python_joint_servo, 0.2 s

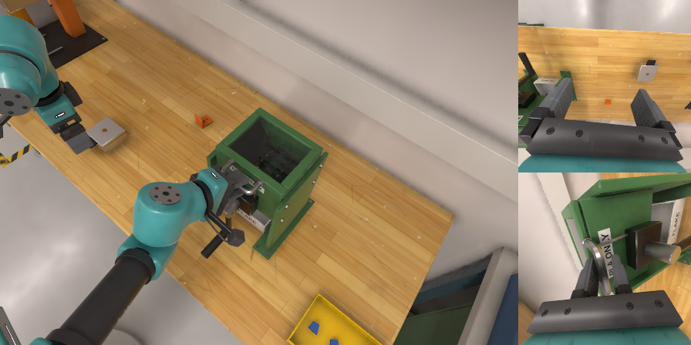R joints -18 31 99 -105 27 5, 775 -91 304, 86 0 -51, -51 -7 -86, 24. L joints -21 20 82 -19 85 24, 581 210 354, 0 0 -100, 0 100 0, 94. Camera 568 -329 879, 39 34 -86, 73 -68 6
right.servo_j([-0.315, 0.534, 1.722, -1.831, 0.466, 0.083])
right.gripper.move(0.024)
left.servo_j([-0.374, 0.354, 1.433, -0.325, 1.489, 0.422])
left.gripper.move(0.094)

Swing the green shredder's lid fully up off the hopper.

right.gripper.move(0.002)
